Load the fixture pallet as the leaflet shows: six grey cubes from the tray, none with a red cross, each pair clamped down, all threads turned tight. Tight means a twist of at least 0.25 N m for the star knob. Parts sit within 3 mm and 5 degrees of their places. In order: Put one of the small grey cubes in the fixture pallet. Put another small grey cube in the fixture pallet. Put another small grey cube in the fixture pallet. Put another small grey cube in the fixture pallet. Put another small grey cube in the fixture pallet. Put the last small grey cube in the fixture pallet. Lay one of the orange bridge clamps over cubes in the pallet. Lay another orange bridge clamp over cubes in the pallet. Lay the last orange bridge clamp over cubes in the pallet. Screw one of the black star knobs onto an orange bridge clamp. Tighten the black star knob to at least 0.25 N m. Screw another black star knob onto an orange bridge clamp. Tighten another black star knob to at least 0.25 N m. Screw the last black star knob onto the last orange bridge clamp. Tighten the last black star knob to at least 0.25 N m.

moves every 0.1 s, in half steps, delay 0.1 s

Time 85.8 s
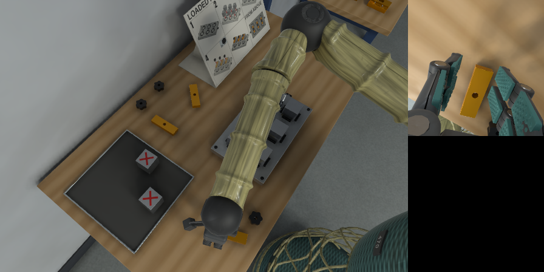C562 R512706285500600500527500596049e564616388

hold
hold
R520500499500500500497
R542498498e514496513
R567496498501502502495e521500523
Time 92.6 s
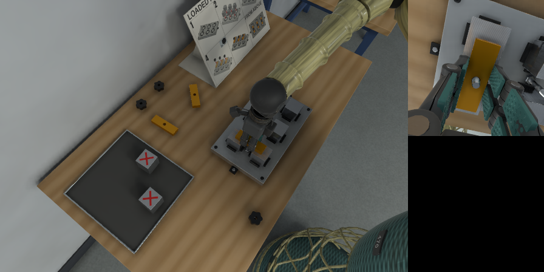C562 R542695353500600500561500579030e634613426

hold
hold
R500500500500500500516
hold
hold
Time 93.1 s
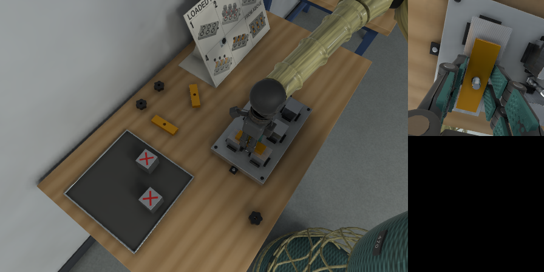C562 R542696353500600500561500580046e634613426

hold
R501490497
R499470498
R489454513501504502500
R472448537500514500500e511482499
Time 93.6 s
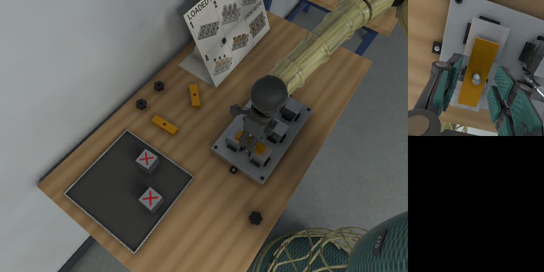C562 R541690354500600500562500579046e635610426

R451466562500524500500e502492499
R436498584500532500500e494506501
R429522592500536500500e481514499
R426532596500536500500e474518498
R426534596503536501503e469516496
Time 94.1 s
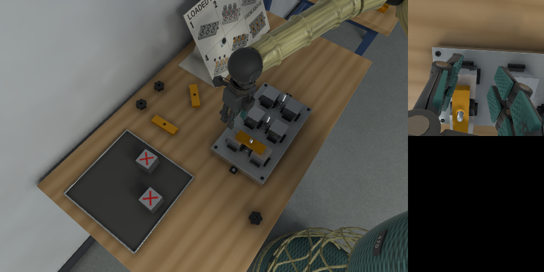C562 R524689375500600499581500558046e632611425

R427534597503536501500e466518495
R426534596501536502500e460520494
R426534596501536502500e457518491
R429532592503536501500e451522489
R435530586503534501500e453522489
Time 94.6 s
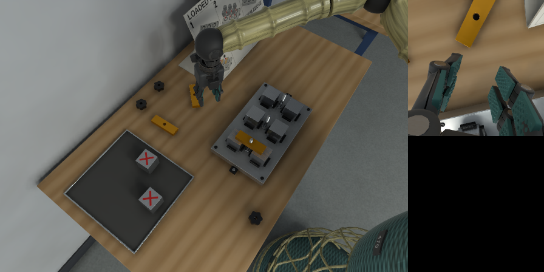C562 R505698401501600499596499528049e620617423

R448528568504526503500e460516489
R466528543504516503500e471518493
R483524520504508503500e485514497
R495518507501504502500
R498510501
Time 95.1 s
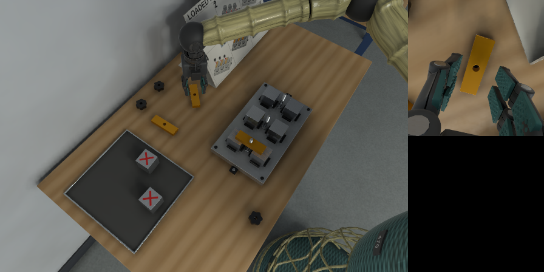C562 R496705412500600500599500514049e613621421

hold
hold
hold
R501510497
R501524497
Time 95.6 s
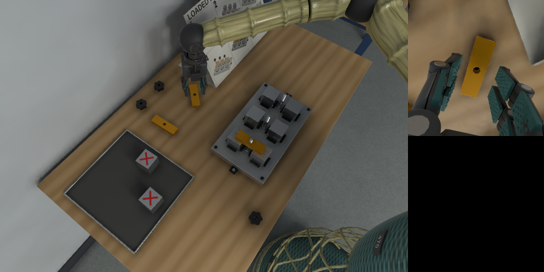C562 R496706412500600500599500514049e613621421

R499534498
R500536500
R502528499
R502518499
R499508498
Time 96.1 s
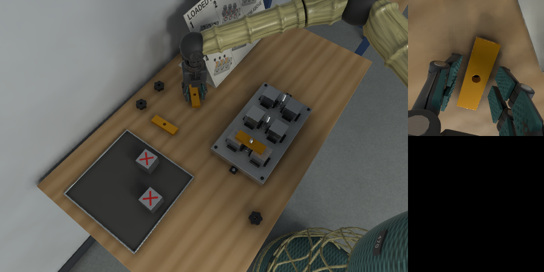C562 R497714412500600500599500514049e612624421

hold
hold
R500498500502500499468
Re503506501
hold
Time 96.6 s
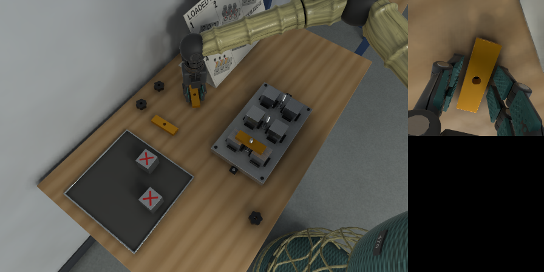C562 R496714412500600501599500514030e612624421

hold
hold
hold
R500480500500500500500
R502456499
R512422496500496500500e521468505
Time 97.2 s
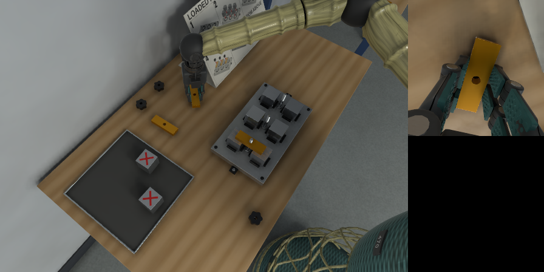C562 R496712412500600501599500514030e613622421

R525402491500492500500e533458507
R544394488500488500500e553450510
R563398487499482498500e568456514
R588426483499476498500e589472519
R608456477499470498500e603486520
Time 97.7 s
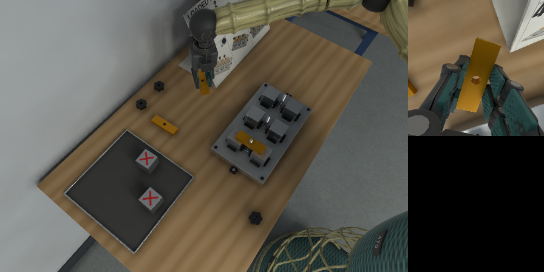C562 R508687410499600501597501525030e629612425

R620480475497466499500e614498519
R622494474496464497500e614504514
R624500473498464496500e614512510
R624500473499464498500e616518505
R624498473499464498500e620520500
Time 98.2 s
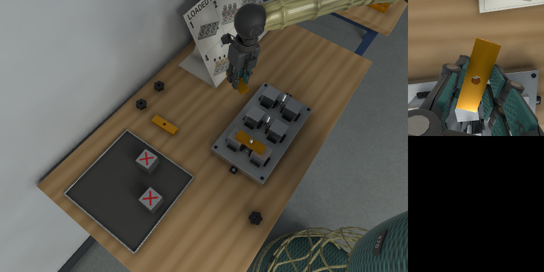C562 R540683404499600501584501554030e661613429

R622500474499466498500e612522493
R616500475498466496500e607524489
R603500477498470496500e599526486
R578502481499478498500
R552504486499484498500
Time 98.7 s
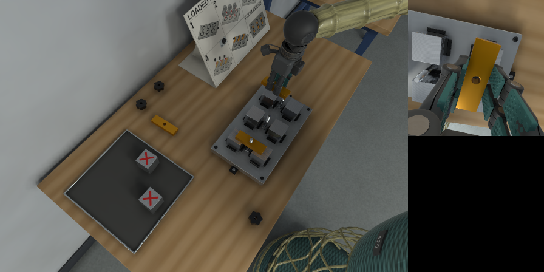C562 R570683398499600500565501576030e689620426

R524506494
R507508496
hold
hold
hold
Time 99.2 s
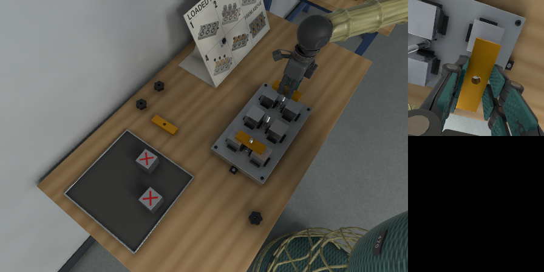C562 R575685397500600500561500579030e692621425

R501510502
R501522502500498500500
R503528501
R502526499
R499526498
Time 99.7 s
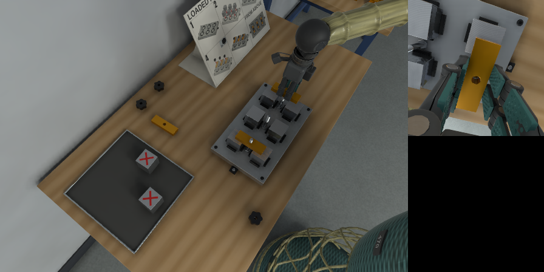C562 R575690397500600499560500580030e692622425

R499524498
R499520498
R500514500
R500508500
hold
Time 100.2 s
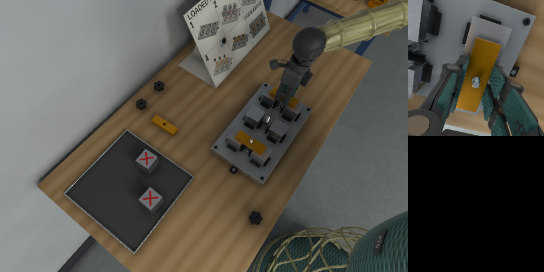C562 R575695397500600500560500580030e691623426

hold
R501500497499500498516
hold
R499500498
hold
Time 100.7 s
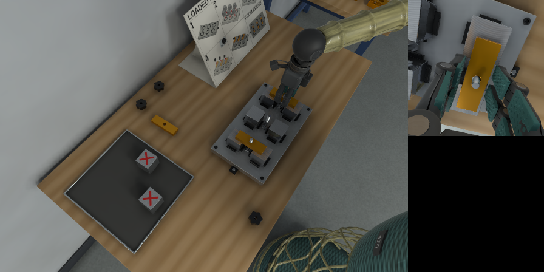C562 R575696397500600500560500580046e691623426

R499488498
R499468498
R480454497
R448448491e442478510
R413464485
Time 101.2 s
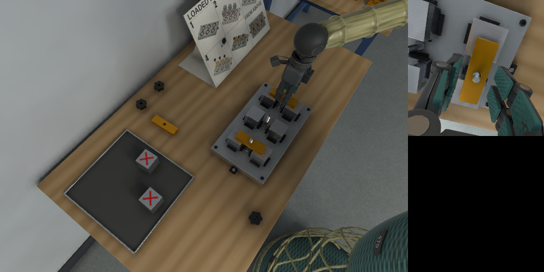C562 R573688397500600500560500580046e686620427

R389494482
R379514480502498499500
R378522479e368488507
R378526479501498502503e373496499
R379528480e376500493
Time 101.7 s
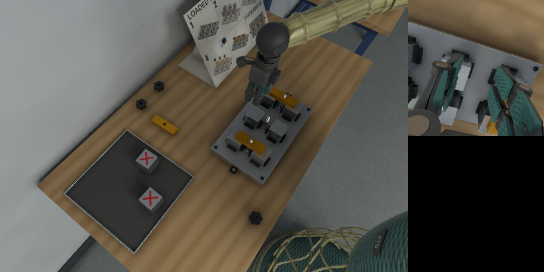C562 R542689392501600500559499581046e651614428

R379528480e378504488
R379528480501498502500e379504480
R379528480e380510475
R379528480e385516470
R379528480e386514463
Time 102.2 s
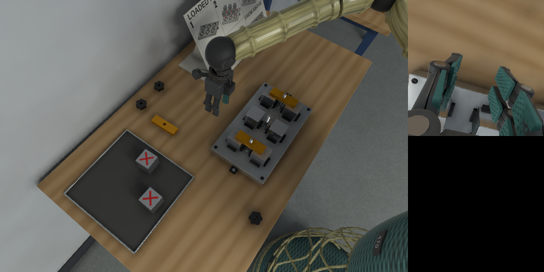C562 R509696386502600500558499581049e617616422

R379530480502498504500e390518459
R381528481e394520454
R389524482501498502500e402522452
R408520485
R434514490
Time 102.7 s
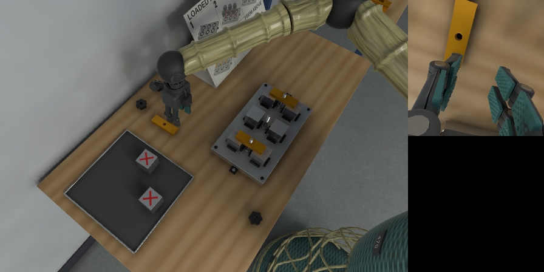C562 R478703381502600500557499582049e589621409

R460510494
R478504498
R489502501
hold
hold
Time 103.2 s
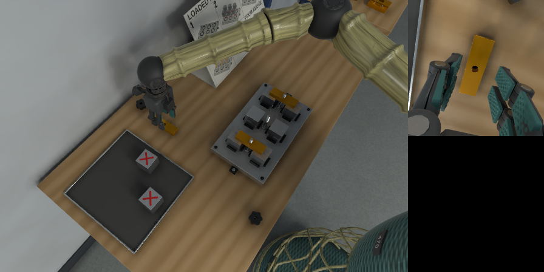C562 R470705380501600500557499582049e584622406

hold
hold
hold
R499512498498498501500
R499524498e501518502
R500534500e501524502
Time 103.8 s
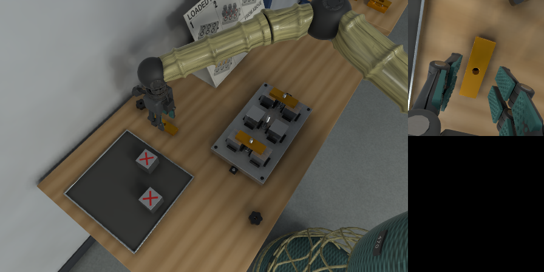C562 R469708379500600499556500583049e584624406

R500536500501500502500e498522501
R501530497
R501520497
hold
hold
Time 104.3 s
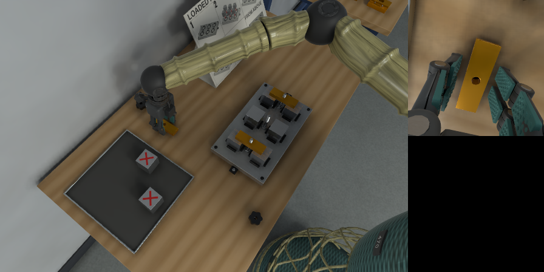C562 R470715379499600500556501583049e583627406

R500500500500500500468
hold
hold
hold
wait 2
R502480499
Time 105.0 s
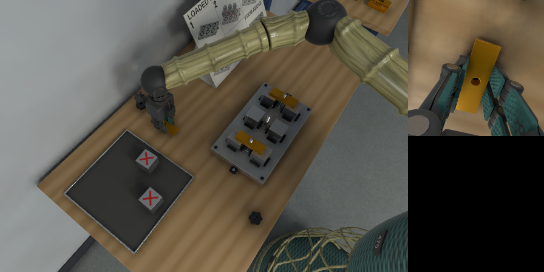C562 R470715380499600500556501583030e583627406

R508460498
R539446497502500499500e536470522
R574444495e563468537
R599448495499502498500e585462545
R611452496e594464545
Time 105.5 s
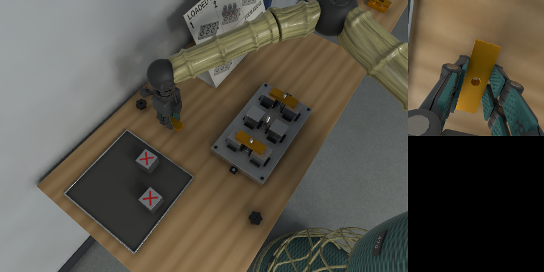C562 R480704379499600501556500583030e596619413

R616458493499502498500e600474544
R618458492499502498500e602474539
R616456493e602478534
R616458493498502496500e601478528
R617460495e603482524
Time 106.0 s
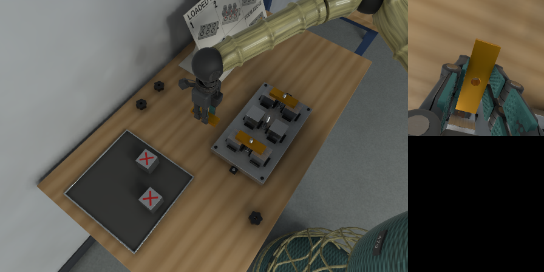C562 R512692377499600501558500582030e624612424

R619464494499502498500e606492521
R621468493499502498500e611496518
R619474494499502498500e610496512
R612484493e603502507
R600492492498502496500e593512505
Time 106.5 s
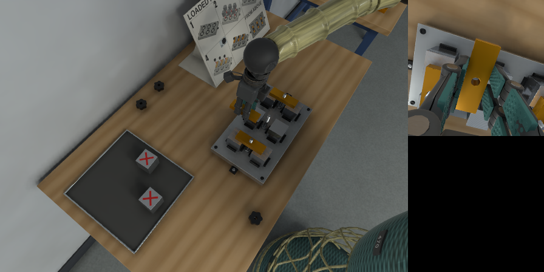C562 R543684376499600500559500580030e654611428

R579500495
R551502498
R524506499
R505508497
hold
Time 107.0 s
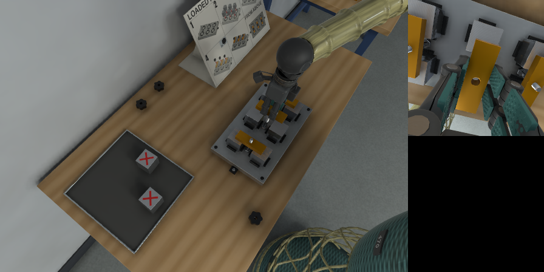C562 R559684375500600500560500580030e665613428

R500500500
hold
hold
R497510499
R496522497500502500500
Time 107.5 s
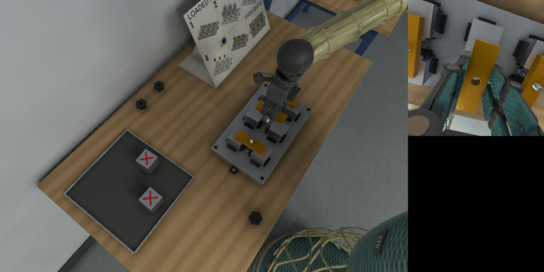C562 R559685375500600500560500580030e665613428

R497528499
R500528500
R500528500
R501526497e496518502
R499520498e496516502
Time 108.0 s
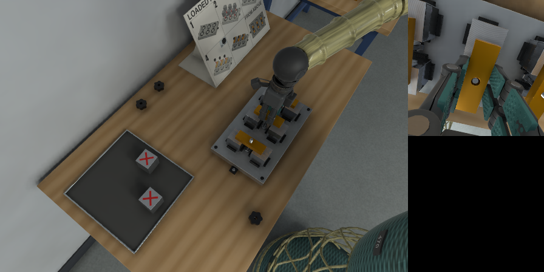C562 R558693375500600500561500579030e664616429

R499514498
R499508498
R501502497
hold
hold
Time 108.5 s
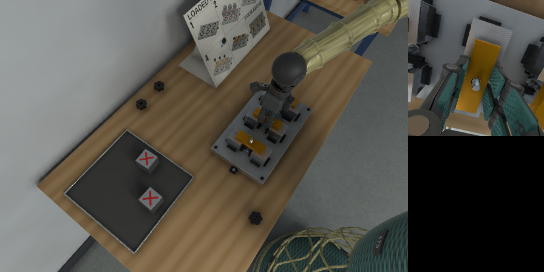C562 R558696375500600500561500579030e664617429

R500500500500500500516
hold
hold
hold
hold
hold
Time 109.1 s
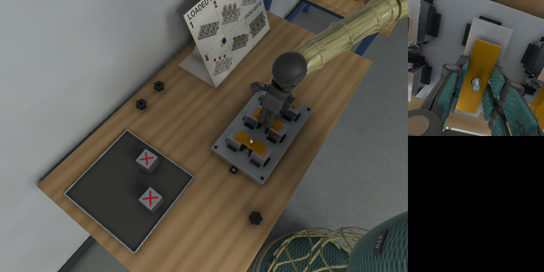C562 R558696375500600500561500579040e664617429

hold
hold
R499496498
R499480498
R499460494502496499500
R494448463502480499503
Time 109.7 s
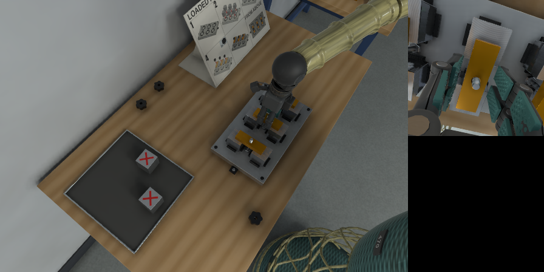C562 R558693375500600500560500580046e664615429

R486452426500460500505e451474497
R477472397499444498500e418476496
R477492383499436498500e398476491
R476502377499432498503e384482487
R477508374500430500505e376488480
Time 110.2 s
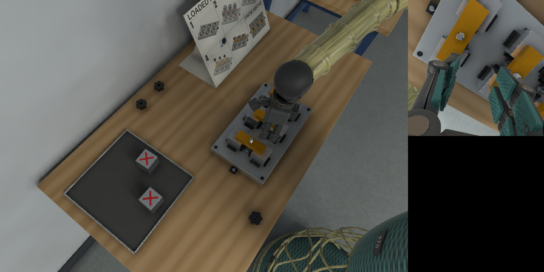C562 R554685351500600501519499598053e641609427

R476522377498430501500e372498473
R475534380498434501500e370508467
R477544383497436499500e368514461
R478550385497436499500e369520454
R480550390498438501500e379526451
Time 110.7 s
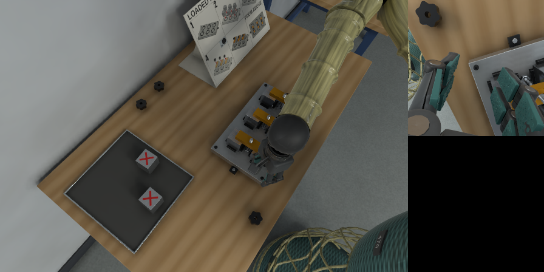C562 R547693319501600501458499591056e606610417

R481546399498444501500e388528446
R484536423498458501500e416524456
R488524447498472501500e445516468
R494514472498484501500e469510480
R499506485498490501500e485506490
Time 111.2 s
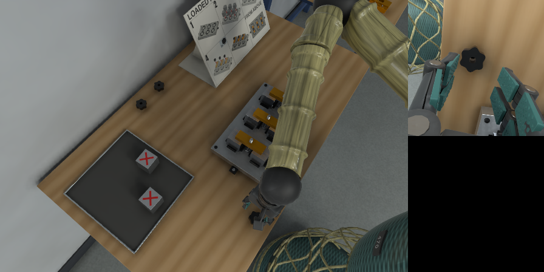C562 R543703298500600501426500567056e585615406

R500502491e496504497
hold
hold
hold
R499514498
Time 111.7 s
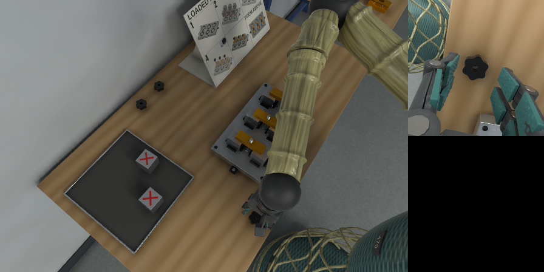C562 R543703296500600500424500565056e584615405

R498526496
R501536497e493524499
R501536497e494528501
R500530500
R498520501
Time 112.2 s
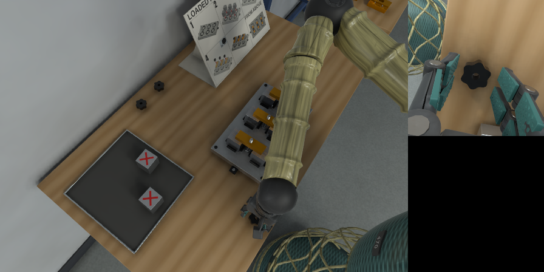C562 R543711296500600500424500565056e582620405

hold
R502502499
R502500499500500500469
hold
R499500498
